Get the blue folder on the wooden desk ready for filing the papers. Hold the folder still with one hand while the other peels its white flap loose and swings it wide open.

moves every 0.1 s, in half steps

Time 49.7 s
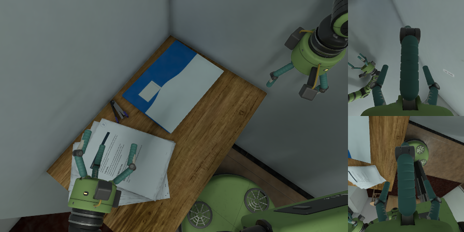C570 R570631323500600500598500522102e630549298 L460624283516507599401500516102e486657179

R500500500500500500496 L500500500500500500496
R496502500501500502500 L501502504501504504500
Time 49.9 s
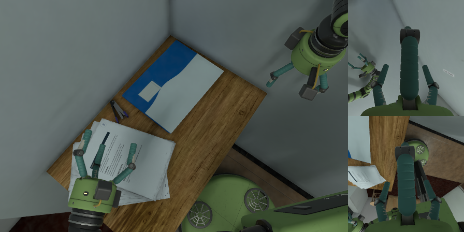C570 R569631323500600500598500522099e630548298 L460624283516507599401500516098e486657179

R488506498500502504488e504508509 L502506510502510510490
R479510496499502509500e509518518 L504510520504518520500
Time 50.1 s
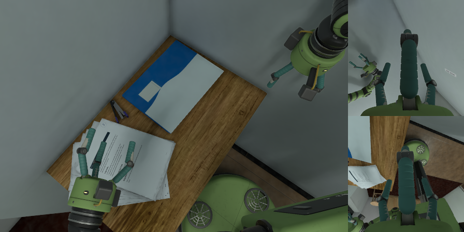C570 R569631323499600500598501521090e630549298 L460625284518507598402497519090e486657179

R470516495499504513491e513528527 L505516528507524529491
R464520495500504515500e512528525 L505520535508528536500
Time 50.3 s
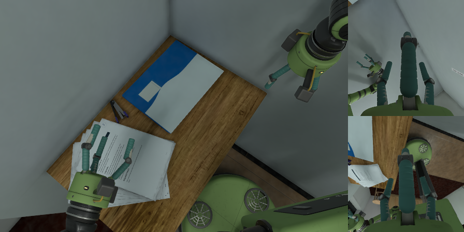C570 R566633322495600500598505520081e631551300 L460626286524507597404488525081e483658182

R461522494499506518492e506522521 L506522536509532537492
R461524494499506518500 L506524536509532537500
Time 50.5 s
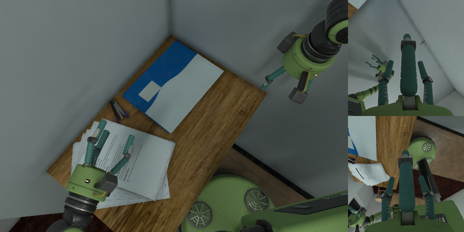C570 R563634322490600500598510519073e631553302 L461628289532507594408477533073e480659186

R460524492499506520492 L507526534509534537492
R461526494499506520500 L508528536509532539500
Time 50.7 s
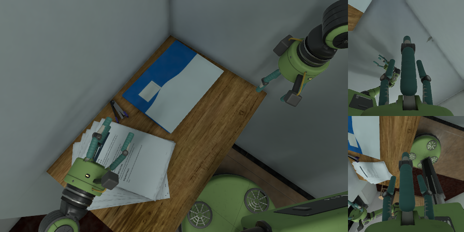C570 R560636321485599500597515517065e631554303 L461630292540509591415467541065e476659190

R462528496499504518493 L507528538509532539493
R462530498499504518500 L508530540509532539500
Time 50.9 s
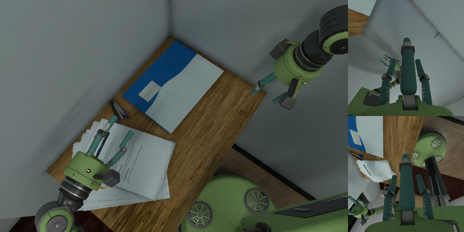C570 R556638320480598500597519516058e631555304 L462632294547510588423457547058e473659194

R463534500499504518492 L506532543507532538492
R463536500499506518500 L507534545507532538500
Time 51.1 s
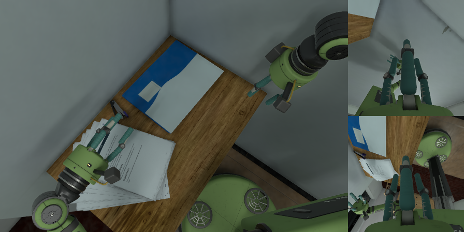C570 R553640319475597501596524515049e630556305 L462634296554514583433448552049e469658198

R462538502497506519492 L507536545507532538492
R462538502497506519500 L508538546508532540500
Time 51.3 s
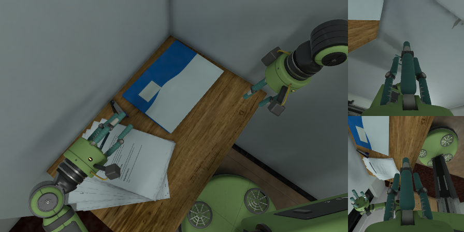C570 R550643318471596501595529513041e629557306 L462637299559518578444440556041e466656202

R463538504497506519492 L507538545508532540492
R463540504497506519500e478508509 L506540547508532540500
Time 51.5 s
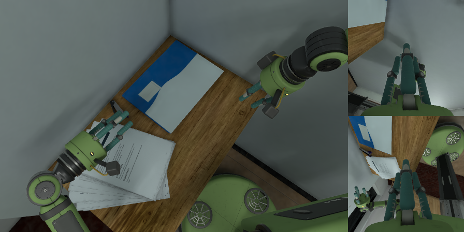C570 R547645318466594501594534511033e627558307 L463640302564523573456432559033e462655206

R463542504497504519492 L506542547507532538492
R463542504499504518500 L505544545507532538500
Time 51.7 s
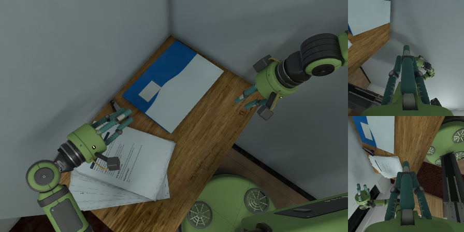C570 R544649318461592501592538510025e625559308 L463643305568528568469427561025e459653210

R462540502499504518493 L505544543507532538493
R461540500499506520500 L505544539509532539500
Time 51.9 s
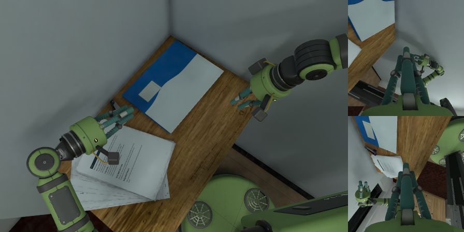C570 R541652318457590501590543508017e622560309 L464647309570534562483423562017e456650214

R461538494499506520493 L503542535509532539493
R462540492499506520500 L503542533509532539500
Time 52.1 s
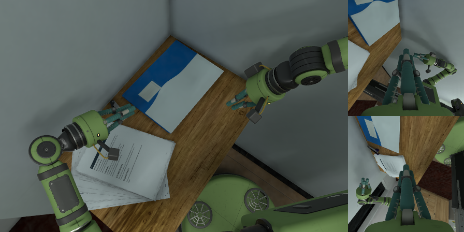C570 R538655318452588502588548507010e619560309 L464650312572540557497420561010e454648219

R461540490500506517491 L502544532509532539491
R460542492500506517500 L503546533509532539500
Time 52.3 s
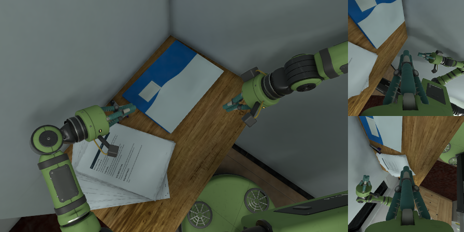C570 R535659317448585502585552505002e615560309 L464654314572547551511419558002e453646224

R460542492499504518500 L503548535509532539500
R461542494499504518500e422510488 L501550534509532539500
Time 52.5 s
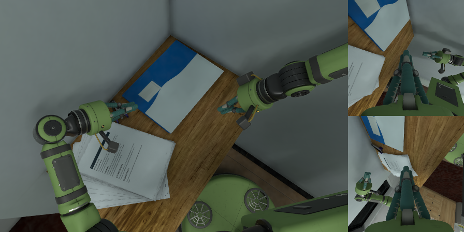C570 R531662316444583503583556504002e607559307 L464658317571554546525420554002e452645228

R461544494499504520500e445530507 L501550534509532539500
R462546496501506519500e461546520 L503552535509532539500
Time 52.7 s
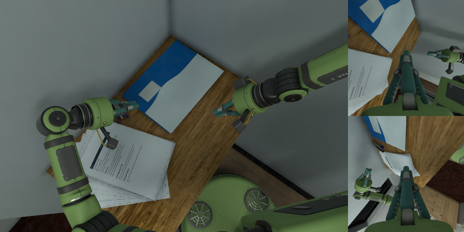C570 R528666315439580503580560503002e601561307 L464662320569560541539422549002e452644233

R462548498501506519500e470554527 L503552535509532539500
R464550497500506517500e473560528 L502552536509532539500
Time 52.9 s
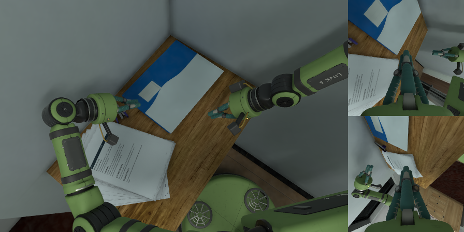C570 R525670315436576504576564502002e599565309 L465666323565566536551426543002e452644238

R464550495500506517500e474564528 L499552535509532539500
R462552492500506517500e477570529 L502554536509532539500
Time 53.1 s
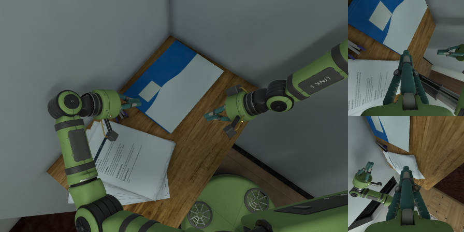C570 R523673315433574505574567501002e597570311 L465669325562571533560429538002e453644242

R460552492499506518500 L502556536509532539500
R462554492499506518500 L502558536509532539500
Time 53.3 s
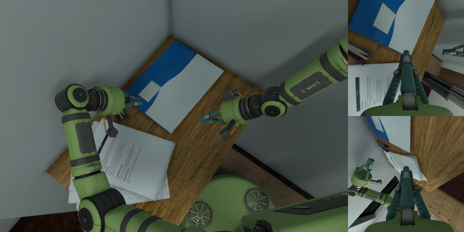C570 R519678314429570506570571499002e595576314 L465675329556578529573438528002e454643246

R463554493499506518500e489586526 L499558535509532539500
R462556492500506517500e495592526 L499558535509532539500
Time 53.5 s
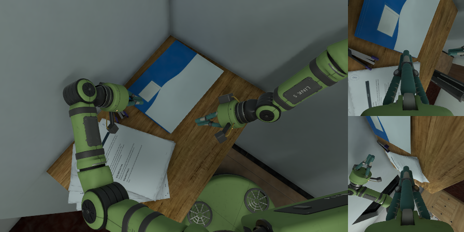C570 R516682313425566507566575498002e593582315 L465680332549583526581445520002e456643249

R461556494501506519500e506600526 L499558535509532539500
R463556493499506520500e509610522 L500560537509532539500
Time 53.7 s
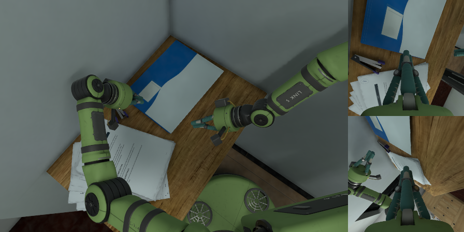C570 R512687313422562508562578497002e593590318 L465684334542587524588454511002e457644253

R463558493499504520500e516614519 L500562537509532539500
R463558493499504518500e522618513 L500562539509532539500
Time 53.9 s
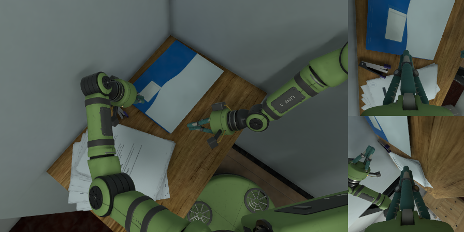C570 R509692312419558509558581496002e594599319 L464689337535591523593464501002e459644256

R464560495500506517500e519624503 L500564537509532539500
R465554495500506515500e523614497 L500558532510530535500
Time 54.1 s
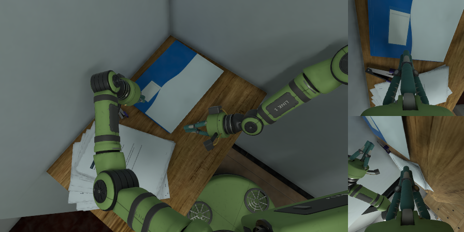C570 R506696312417554510554584495002e596609320 L465695340527594522596474492002e461644258

R473546496499504513500 L500548526507524529500
R481532497499502509500 L499532518506516519500
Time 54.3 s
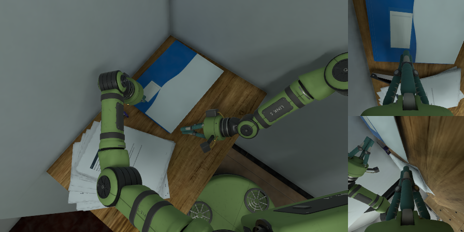C570 R504700312415551511551586494002e598618320 L464698343521595522597483485002e462645260

hold
L500506504501504504500
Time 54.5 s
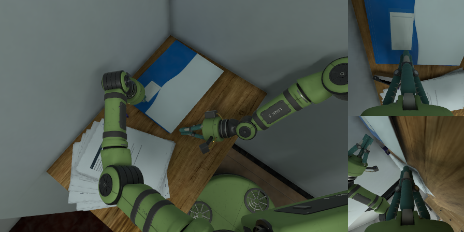C570 R503702311414550511550587494002e598622319 L464700343518596523597485482002e463646261

hold
hold
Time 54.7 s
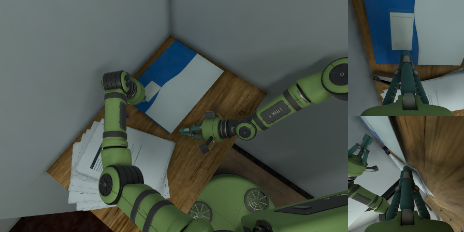C570 R503702311414550511550587494002e598622319 L464700343518596523597486482002e463646261

L500500500
R499504503 L500502500
R493518509500502500500 L504514500
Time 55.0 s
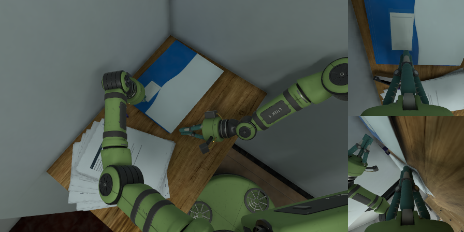C570 R503702311414550511550587494002e598622319 L464700344518596523597486482002e463646261

R487530516 L506526500
R484532519 L510534498
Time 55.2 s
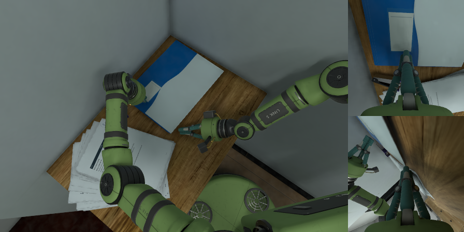C570 R502705313414550512550587493002e598624318 L465702343519596523597485482002e464646261

R483526517 L509530496
R484518515 L510520494
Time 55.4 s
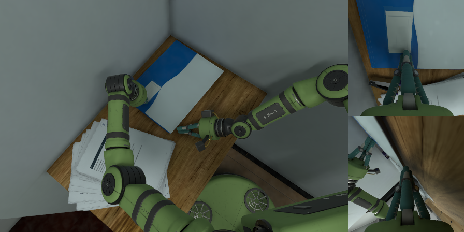C570 R501707314414550512550587493002e598627317 L466704343519596523597485482002e464647261

R487514510 L511512491
R490510508 L516510485
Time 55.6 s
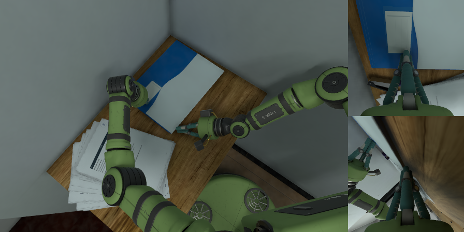C570 R500707315414550512549587493002e597629317 L467704343518596523597486482002e464648261

R493510505 L519510482
R493510505500500500500 L522510480
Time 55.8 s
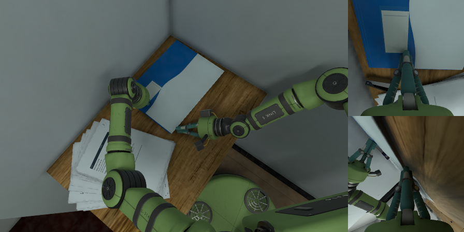C570 R500707315414550512549587493002e597629316 L468704341518596524597486482002e464648259

L522510480497496497500
L515510483493484494500
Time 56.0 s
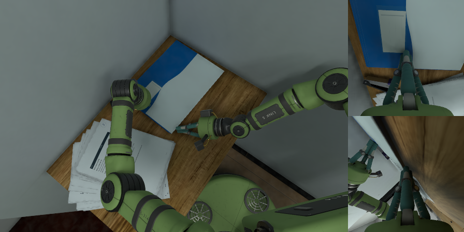C570 R500707315414549512549587494002e598629316 L469704341517595525598487483002e464649257

L512510487489470489500
L510510487488460486500
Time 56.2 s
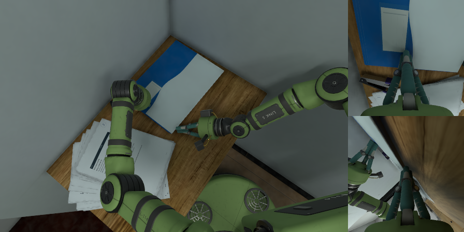C570 R500707315414549511549587494002e598629316 L469704340516595525599485492002e463649257

L510508487487456484500
L510506487487454484500
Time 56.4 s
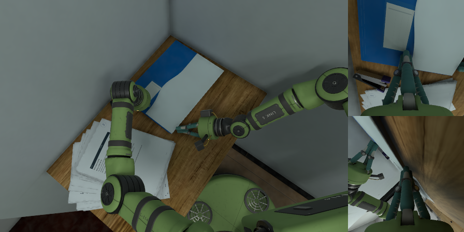C570 R500707315414549511549587494002e598630316 L468704340516595525598482505002e464650256

L510506487484454483500
L510502487484454483500
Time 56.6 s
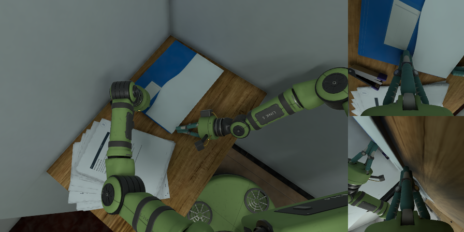C570 R500707315414549511549587494002e598630316 L468704339516596525596479519002e464651256

L510496487487456484500
L511482489488470487500
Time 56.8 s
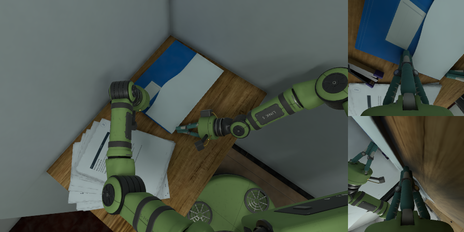C570 R500707315414549511549587494002e598629316 L468704339516596525592476531002e464651256

L513468488493484492500
L516454487
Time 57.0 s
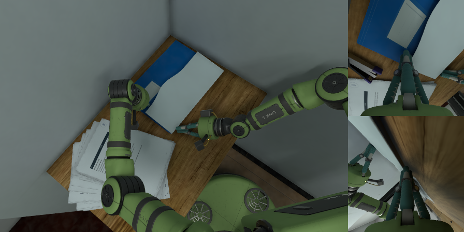C570 R500707315414549511549587494002e598629317 L468700339517596524590475536002e464651255

L520448485
L522450485496502495500
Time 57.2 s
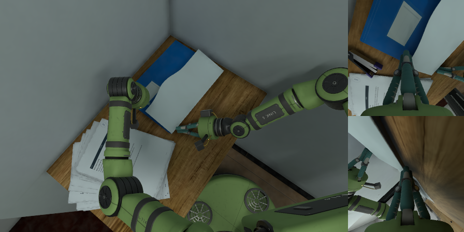C570 R500707315414549511549587494002e598630316 L469695338516596524590475536002e463649255

L522458485
L518476486
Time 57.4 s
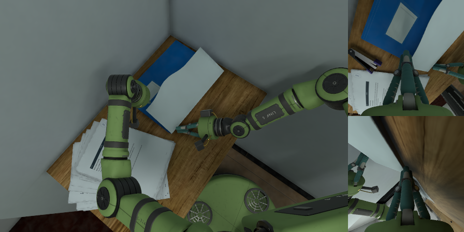C570 R500707315414549511549587494002e598630316 L470691337517595524590475536002e462649255

L513492490
L509504494
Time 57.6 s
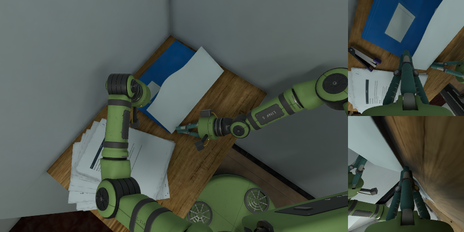C570 R500707315414549511549587494002e598630316 L470690337517595524590475536002e461648254

hold
hold
R493508505 L515490490
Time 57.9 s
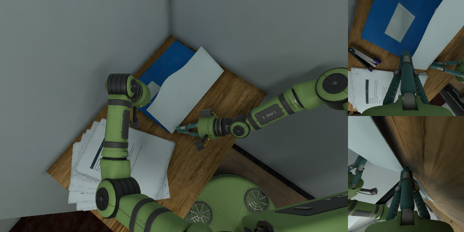C570 R500707315414549511549587493002e598630316 L470690337517595524590475536002e461648254

L525468481
L539448469
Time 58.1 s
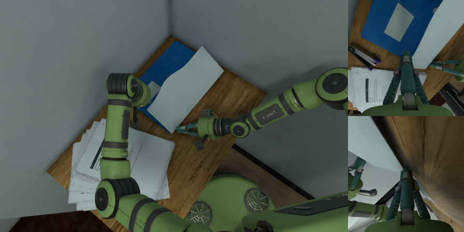C570 R500707315414549511549587493002e598629316 L471688336517595524590475536002e461648254

L551438460
L562440449
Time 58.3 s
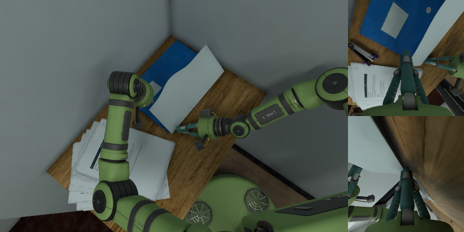C570 R500707315414549511549587493002e598629316 L475682334517595524590475536002e460647253

R493506505 L569448442
L576464437
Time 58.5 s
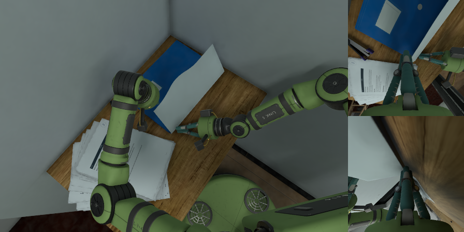C570 R500707315414549511549587493002e598629316 L480677329518595524590474536002e459647251

R495502504 L579484434
R504498494 L576504437
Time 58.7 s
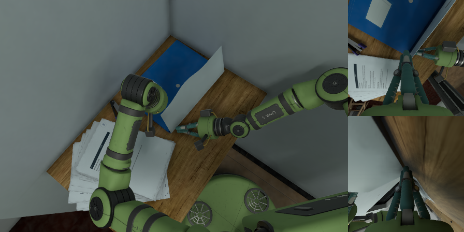C570 R500707315414550511549587493002e597629316 L486675324518596523590475536002e458648249

R515492479 L567512443
R535486453 L561524447
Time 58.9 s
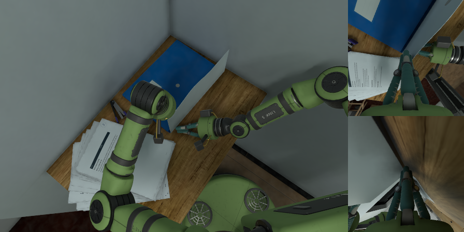C570 R500707314414550512549587493002e597628317 L492675320518596523590474536002e459649247

R555482433 L558528451
R570480416 L553532455
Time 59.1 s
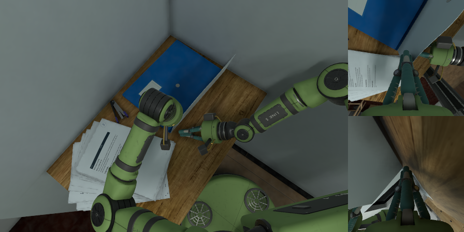C570 R503706311414550512549587493002e598626318 L496677316518596523590474536002e459651244

R577482407 L550534458
R576480405 L546538460506500493500
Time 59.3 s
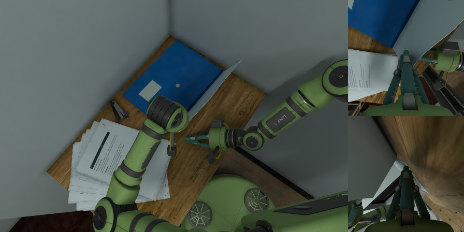C570 R510704302414550512549587493002e600624319 L501680312518596523590475536002e460653242

R576478405 L547534462513500488500
R568468417 L541516462517500484500
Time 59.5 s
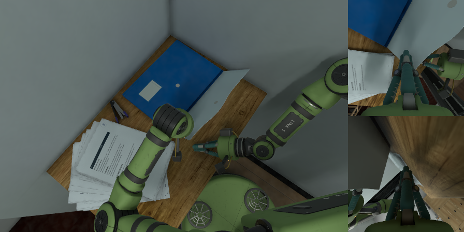C570 R516702295414550512549587493002e602623320 L505683309520595525589471535002e460655238

R559460427500500500540 L536490466521500483540
R543448446500500500540 L521452478520502479540
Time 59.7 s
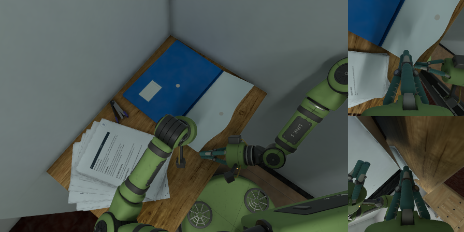C570 R522699288414550512549587493006e603622320 L508684306525592530588466533003e460655233

R530442462500500500540 L509424490518504475540
R517444478500500500540 L496414501514504477540
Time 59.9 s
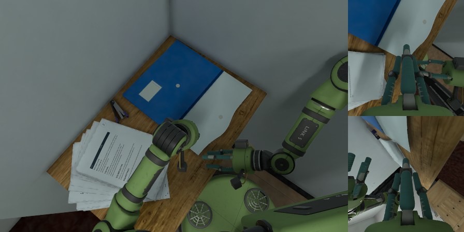C570 R525695284414550512549587493046e604620321 L509678305530589535586458530041e458654229

R510454487500500500540 L493424505511506480540
R504470494500500500540 L495450504506504487540
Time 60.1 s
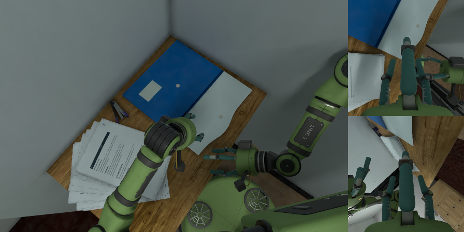C570 R526690283414550512550587493080e604617321 L509672305536585538583452528067e456651228

R503484497500498500522 L497474503503502492535
hold
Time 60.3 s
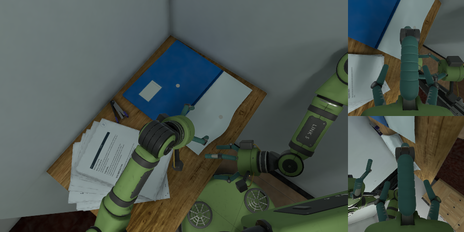C570 R526688283414550512550587493102e604616322 L509668305539584538582450526102e455650228

R500500500
L500500500500500500500
